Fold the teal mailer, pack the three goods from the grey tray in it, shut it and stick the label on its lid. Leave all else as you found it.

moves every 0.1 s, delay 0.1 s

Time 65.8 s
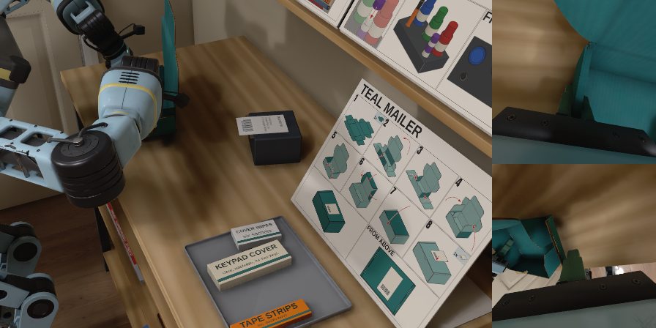C535 R441682551491591542517542411000e439635452 L429703629548587509520499402009e352642681

R492480537e514481535
R491490537e513486537
R492498536
R495501523
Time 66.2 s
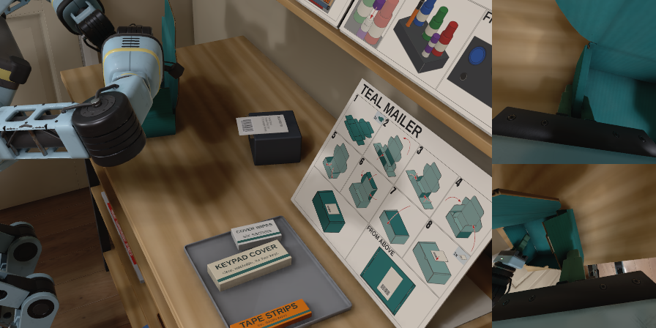C535 R438677567491591541517542411000e445628468 L429704629548587510520500402009e352642681

R498501508
hold
hold
R500502501500499500540
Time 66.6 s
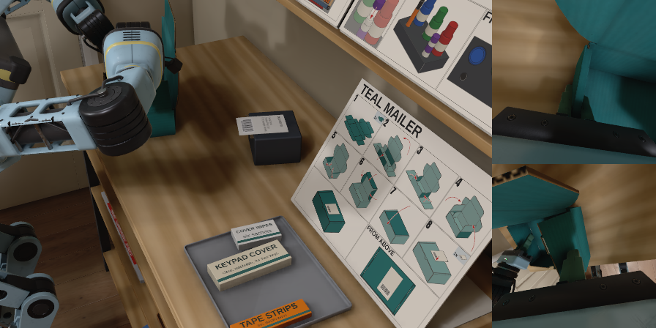C535 R437677569492590542517543411000e445628470 L429703629548587510520500402009e352642681

R500505503500499500540
R500510504500500500540
R500514505500500500531
R499515507499500499500
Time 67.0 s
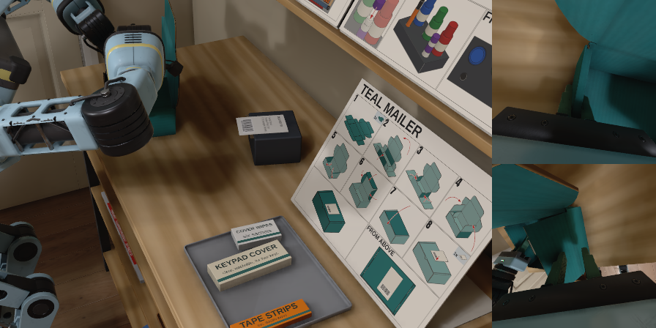C535 R437680570491591542518542411037e446628470 L429704629548587510521500402009e352642681

R498515509498500499500 L501501500
R499517511494501497500
R499519512490502494500
R502520510487502491500
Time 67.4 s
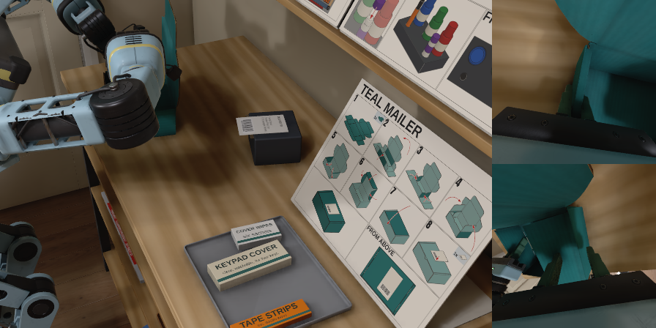C535 R437686574495593536518537409046e448629476 L429704629547587510521500402009e352642681

R504519507485502488500e500484542
R506519503485502485500e497482542
R508518501486502483500
R511517498490502480500 L501501500
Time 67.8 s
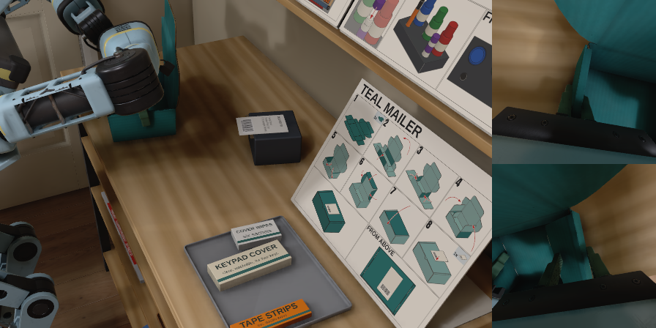C535 R439695576516598514520510403047e448622497 L429704629547588510521500402009e352642681

R513514495494501478500
R514509493499501479500
R513504494502501481500
R508501496502500488500
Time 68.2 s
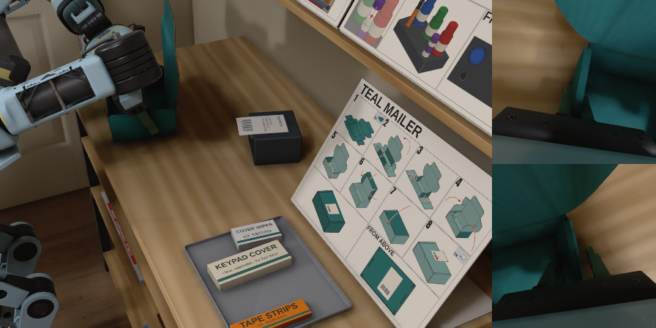C535 R444699574545589510520501402047e446619505 L429704629548587510521500402009e352642681

hold
R501500500500500499500
hold
R500501499499500500460
R501501498498500500460
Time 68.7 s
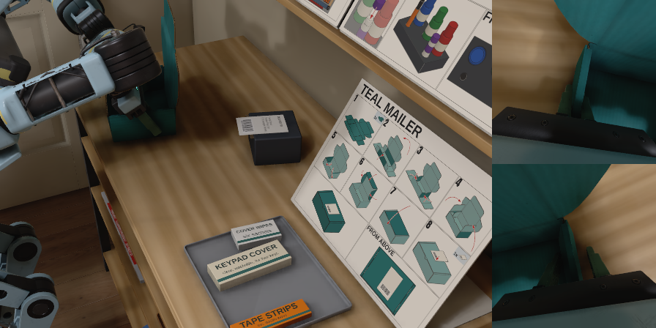C535 R445699574549587511520500402047e446619505 L429704629548587510521500402009e352642681

R501501498496500499460
R502501496495501499466
R502501494494501499500
R502502495493501498500
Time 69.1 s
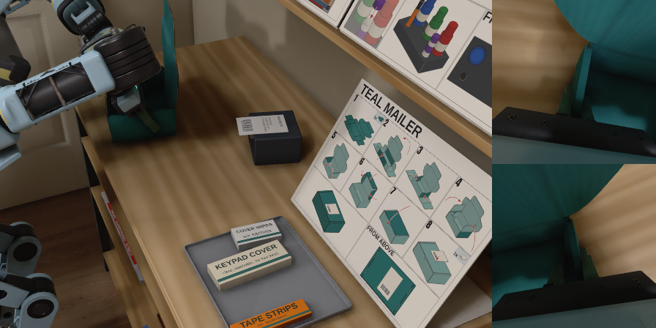C535 R445698574549587509521498402023e445618506 L430704628548587509520499402009e353642680

R502502496492501498500
hold
hold
hold
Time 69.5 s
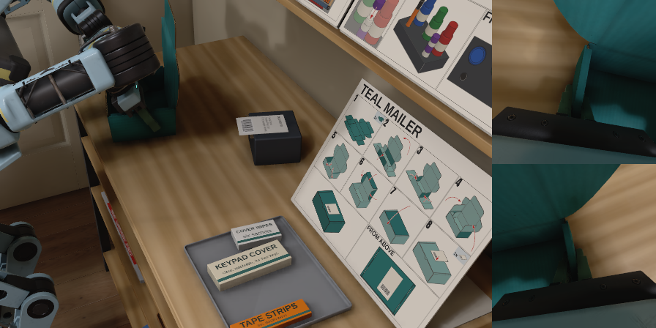C535 R445698573550586505521493402012e445618508 L429704629547588509520499402009e352642681

R500507498496501499496
R500511498
R500516498496501500500
R500520498496501500504
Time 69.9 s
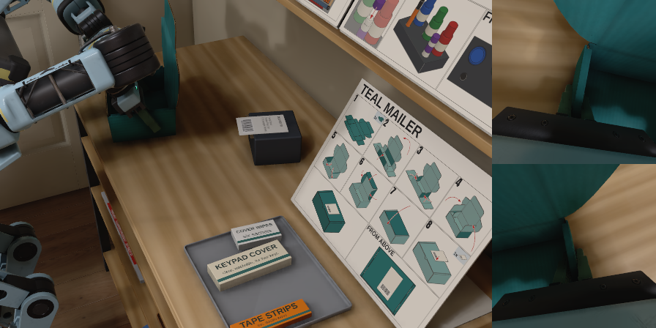C535 R445700573551586505521493403013e445618509 L429704629547588510520500402009e352642681

R501522497
R501520498497501500504
R501517498
hold
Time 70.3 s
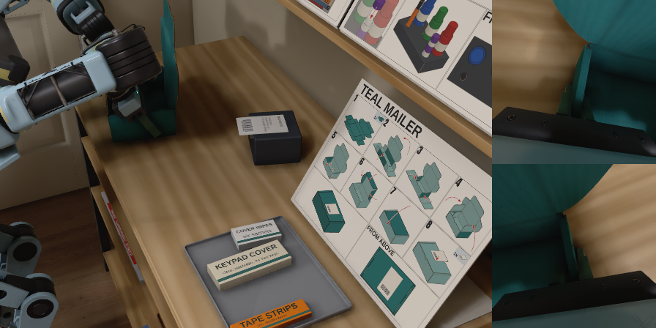C535 R445702573550587504521493402014e446620509 L429704629547588510520500402009e352642681

hold
R501510499500501499540 L505498502501500498521
R501504500503500500540 L508493502501499499500
R501496501505500500540 L505481501499499506500
